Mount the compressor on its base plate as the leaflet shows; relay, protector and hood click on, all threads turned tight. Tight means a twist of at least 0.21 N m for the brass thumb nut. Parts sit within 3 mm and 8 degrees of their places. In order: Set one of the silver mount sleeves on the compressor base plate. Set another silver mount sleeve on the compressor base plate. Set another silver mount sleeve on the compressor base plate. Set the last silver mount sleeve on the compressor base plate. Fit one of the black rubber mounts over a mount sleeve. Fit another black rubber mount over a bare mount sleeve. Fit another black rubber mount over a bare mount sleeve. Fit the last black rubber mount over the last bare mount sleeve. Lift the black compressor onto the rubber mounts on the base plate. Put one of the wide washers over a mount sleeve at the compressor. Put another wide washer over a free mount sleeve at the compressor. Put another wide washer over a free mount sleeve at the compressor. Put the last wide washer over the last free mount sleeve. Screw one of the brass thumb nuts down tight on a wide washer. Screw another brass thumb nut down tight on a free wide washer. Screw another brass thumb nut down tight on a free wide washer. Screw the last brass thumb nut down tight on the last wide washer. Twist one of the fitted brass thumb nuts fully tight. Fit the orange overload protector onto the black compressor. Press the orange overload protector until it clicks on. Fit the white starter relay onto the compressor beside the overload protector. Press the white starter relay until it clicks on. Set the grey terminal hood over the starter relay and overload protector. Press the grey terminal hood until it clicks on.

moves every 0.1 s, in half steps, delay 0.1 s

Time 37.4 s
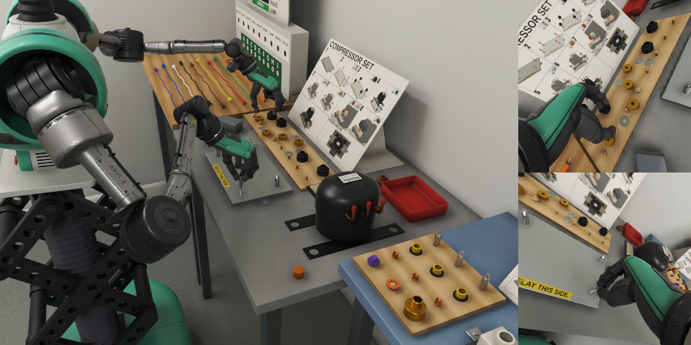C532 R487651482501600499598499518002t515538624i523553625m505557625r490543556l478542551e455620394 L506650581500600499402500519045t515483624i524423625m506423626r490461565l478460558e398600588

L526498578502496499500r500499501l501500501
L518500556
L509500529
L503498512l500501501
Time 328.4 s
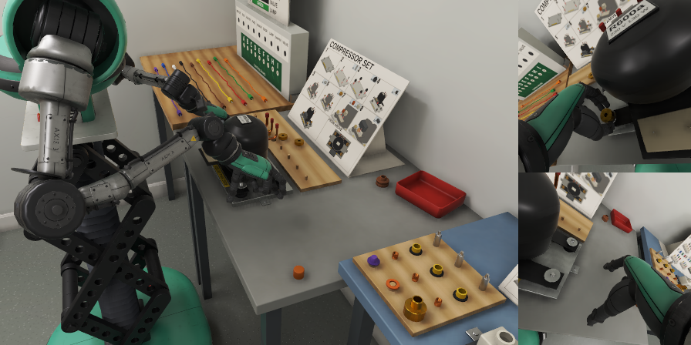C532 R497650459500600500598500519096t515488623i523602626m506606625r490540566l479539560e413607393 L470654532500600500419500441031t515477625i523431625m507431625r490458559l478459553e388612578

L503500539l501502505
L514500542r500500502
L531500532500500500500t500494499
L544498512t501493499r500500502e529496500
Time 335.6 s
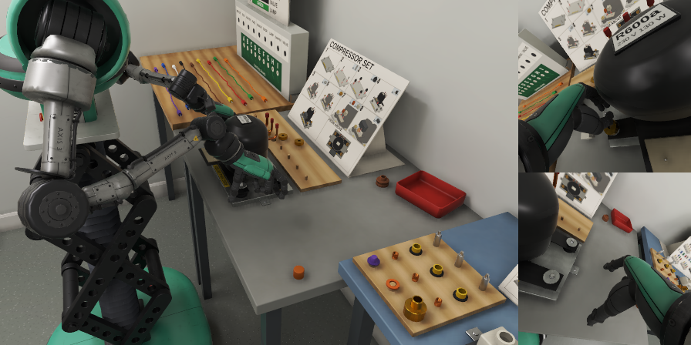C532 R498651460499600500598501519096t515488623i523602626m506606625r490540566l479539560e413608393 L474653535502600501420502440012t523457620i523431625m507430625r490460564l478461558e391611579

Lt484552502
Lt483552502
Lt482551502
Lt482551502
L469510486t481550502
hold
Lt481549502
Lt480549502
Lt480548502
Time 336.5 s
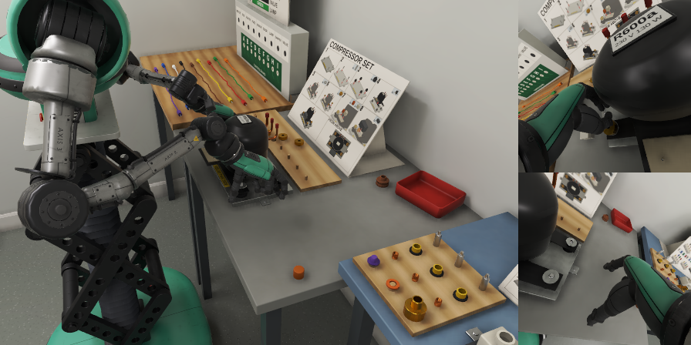C532 R498651460499600500598501519096t515488623i523602626m506606625r490540566l479539560e413608393 L474654534502600500420502440011t521457619i523431625m507430625r490460564l478461558e391611579

Lt479548503
Lt479547503
hold
Lt478547502
hold
L469506491t478547502
L467496491t477546502
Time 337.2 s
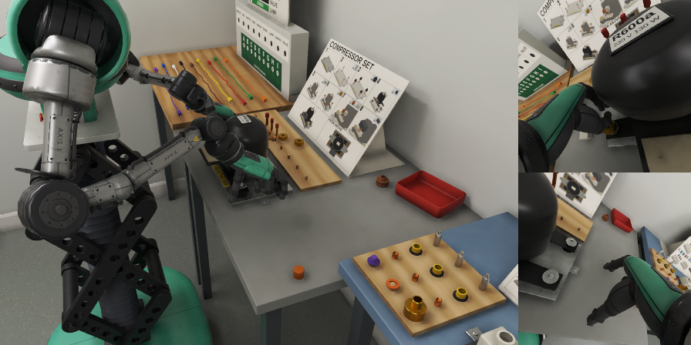C532 R498651460499600500598501519096t515488623i523602626m506606625r490540566l479539560e413608393 L474654534502600500420502440010t519456619i523431625m507430625r490460564l478461558e391611579

L467486491t479546503
L469476491t479547502
L472478491t481543501
L492486497t501505500l500500501
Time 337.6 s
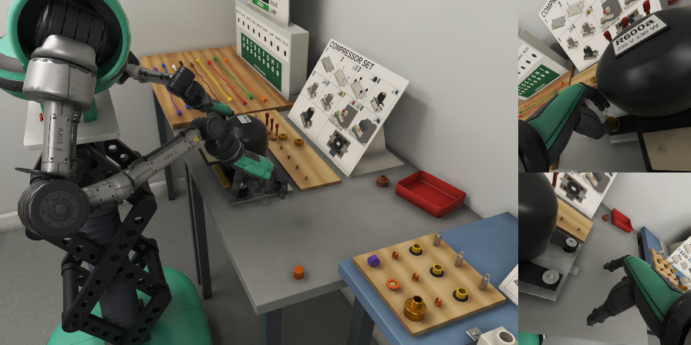C532 R497650460500600500598500519096t515488623i523602626m506606625r490540566l479539560e414608393 L471651533500600500420500441040t504485624i523431625m507430625r490460564l478461558e390611579

Lt513482502m499500500r500500501
L502502499t515479502i501499500
L494504496t510485500r500500501l501500501
L491514495r500500501
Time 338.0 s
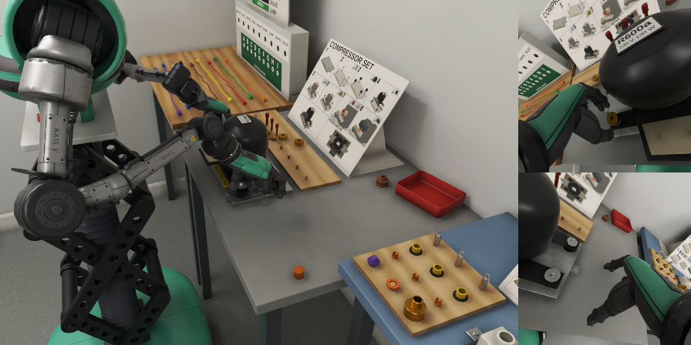C532 R497650459500600500598500519096t515488623i523602626m506606625r490540566l479539560e413608393 L470649532500600500419500441038t511483624i523431625m506430625r490460565l478461559e390611579

L494524496t502497500
L497524499
L503518501
L506512504
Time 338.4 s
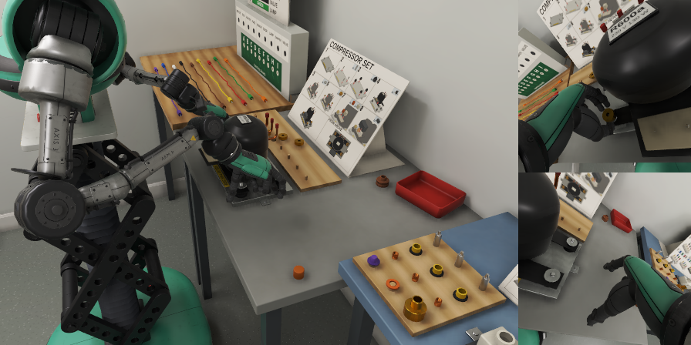C532 R497650459500600500598500519096t515488623i523602626m506606625r490540566l479539560e413608393 L469653532500600500419500441031t515477624i524430625m506430625r490460566l479461559e389612578

L511506508
L506502522
L503500539t500499500
L513500545e496482529
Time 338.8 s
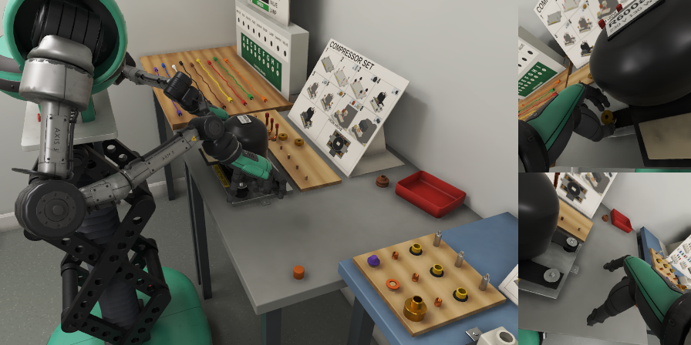C532 R497650459500600500598500519096t515488623i523602626m506606625r490540566l479539560e413608393 L470655534500600500419500441035t516480625i524430625m506430625r490460566l479461559e388611579

L531500541t499492499
L547498520t501492499
L554498492t502494499
L536498463t502497500
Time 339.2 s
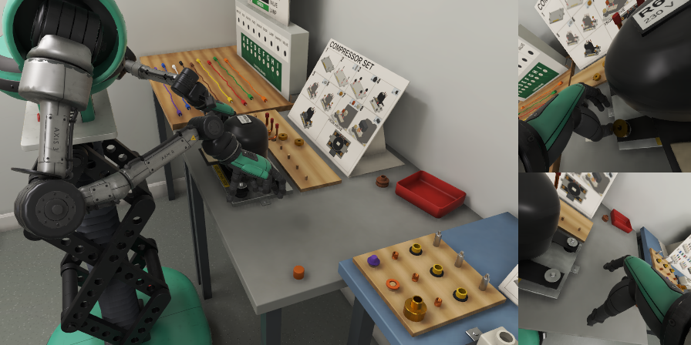C532 R497650460500600500598500519096t515488623i523602626m506606625r490540566l479539560e413608393 L475655541500600500419500441031t514476624i524430625m506430625r490460566l479461559e390609582

L509498449t501501500
L480498454t500502500
L462500472t500503500
L454502493
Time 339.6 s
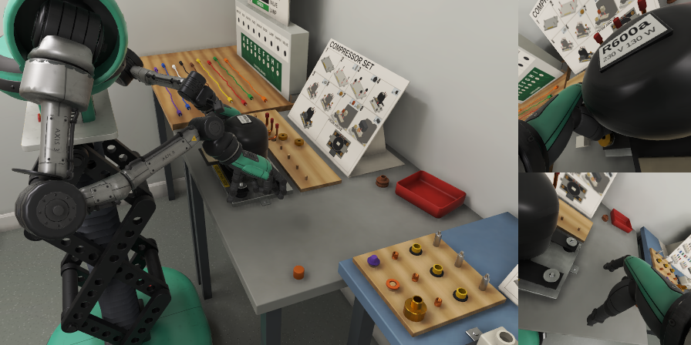C532 R497650459500600500598500519096t515488623i523602626m506606625r490540566l479539560e413608393 L478655532500600500419500441028t516473624i524430625m506430625r490460566l479461559e395612576

L456500510t498503501e471492523
L466498512t495504501
L478496504500494500500t494501500
L490498498500466500500
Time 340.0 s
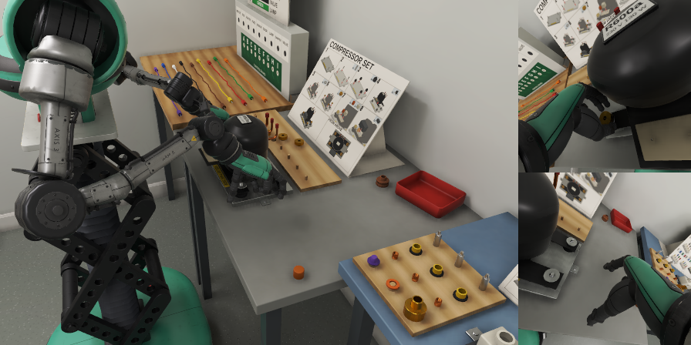C532 R497650459500600500598500519096t515488623i523602626m506606625r490540566l479539560e413608393 L470655532500600500419500441033t517478625i524430625m506430625r490460566l479461559e390612579

L499498498500434500500t500499500
L502498499500414500500
L502498499500416500500t501497500i500502500m500502500
L501500497501442502500t501494500i500504500m500504500e510522420
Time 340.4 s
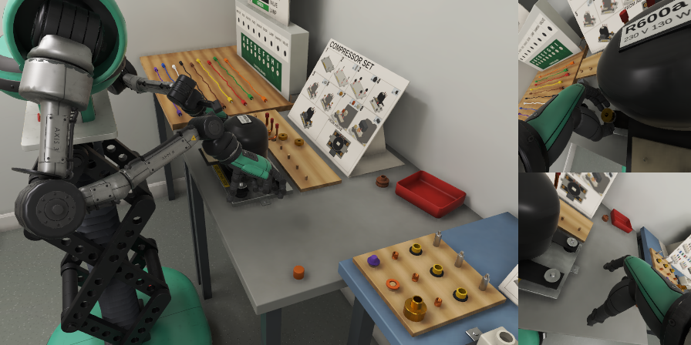C532 R497650459500600500598500519096t515488623i523602626m506606625r490540566l479539560e413608393 L469654532501600499448500415032t514477625i524430625m506430625r490460566l479461559e392617567

L500500500501470502500i500504500m500504500e494516436
L498500501500488500500t501495500i500504500m500505500
Lt501500500i500504500m500499500
Lt500493498i499503499m500503499
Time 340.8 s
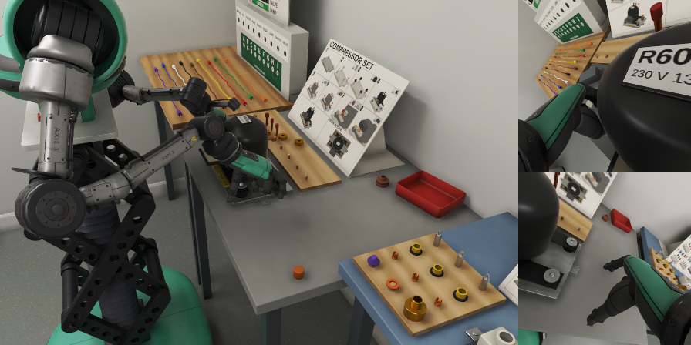C532 R497650459500600500598500519096t515488623i523602626m506606625r490540566l479539560e413607393 L469654532500600499474499403024t515473625i524434625m506433626r490460566l479461559e392620554

L500500500500508500500t501480493i498508497m500509496r500500498l500500498
R500500500 L500500500500540500500t502475491i498510496m500512495r500500497
L498500501500576500500t502477492l501500497
L499500503500594500500t501476491i498511497m500512495r500500497
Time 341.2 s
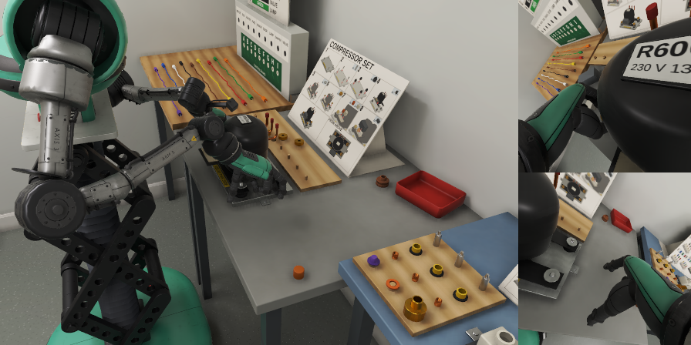C532 R497650459500600500598500519096t515488623i523602626m506606625r490540566l479539560e413607393 L469655532500600499464500407021t516471624i524435625m506434625r490460564l479461558e391620557

L499500503500600500500t499473490i498512497m500513495r500500497l501499498
L501500502500600500500t496471488i498514496m500513495l500500498e471450607
L500500500500594500500t493470487i499516495r500500497l500500498
L500500500499562498500t490470487l500500498
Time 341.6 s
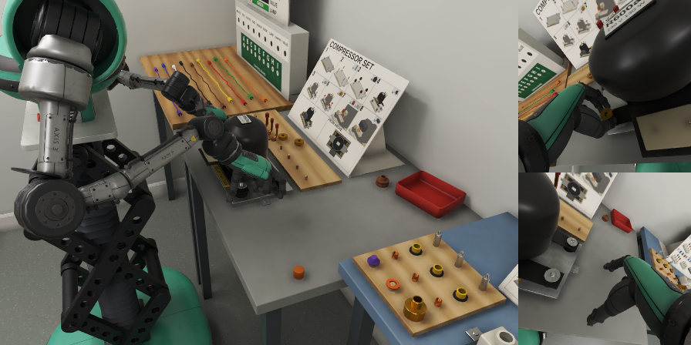C532 R497650459500600500598500519096t515488623i523602626m506606625r490540566l479539560e413607393 L469655532500600500413500450018t525469624i523435625m506437624r490460561l479460555e384613577

L499498498t487471487r500499497l500499498
hold
L500498500500502500500t485472488m500512495r500499498l500499498
hold
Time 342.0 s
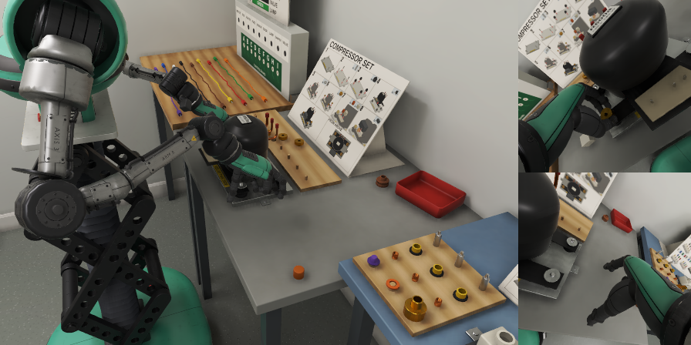C532 R497650459500600500598500519096t515488623i523602626m506606625r490540566l479539560e413608393 L469655532500600500403500475016t526467623i525436625m505437624r490459558l479460553e382608585

Lt484472487i497514495m501513494r500499499l500499499
hold
Lt483472487r499499499
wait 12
Lt483472487i498513496r500499500
hold
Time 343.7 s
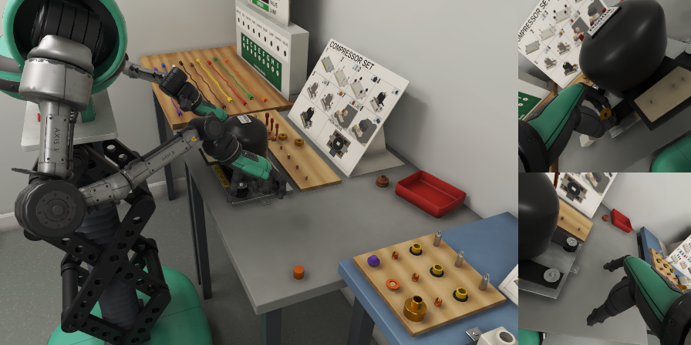C532 R497650459500600500598500519096t515488623i523602626m506606625r490540566l479539560e413608393 L469654532500600500403500475016t524467623i525436625m505436625r490458556l478458551e382608585

hold
hold
Li497511496
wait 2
L499500503500498500500t488477490i498509497m501512495
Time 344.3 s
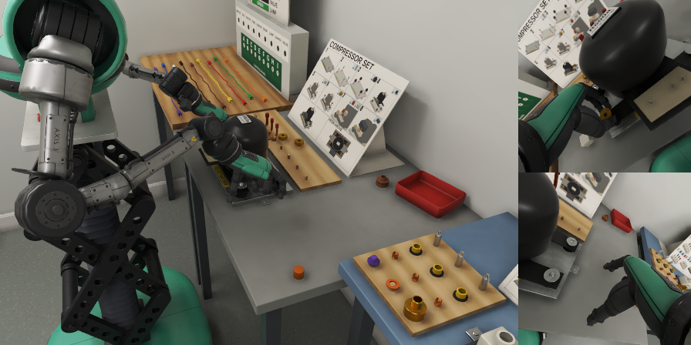C532 R497650459500600500598500519096t515488623i523602626m506606625r490540566l479539560e413608393 L469654531500600500403500475017t524467623i525436625m505435625r490457556l478458551e382608585

L499500503500492500500t494491497i500504499m501505498
Lt500501500i500499500m500499500
L501500502500492500500t500501500
L501500502500466500500t499502500i499498500m500498500
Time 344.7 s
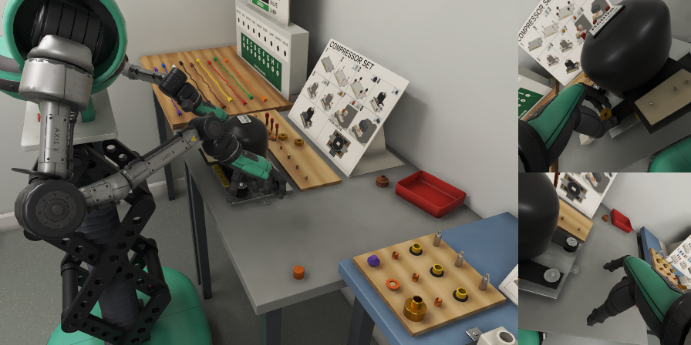C532 R497650459500600500598500519096t515488623i523602626m506606625r490540566l479539560e413608393 L469654532501600500405501470019t525469623i525435625m505434625r490457556l478458551e382609583

L501500502500432500500t498502500i500498500m500498500e518538436
L500498500500414500500t498503500i500497500m500496500
L502498499500410500500m500498500
L500498500501410502500t499502500i500499500m500501500e536532405
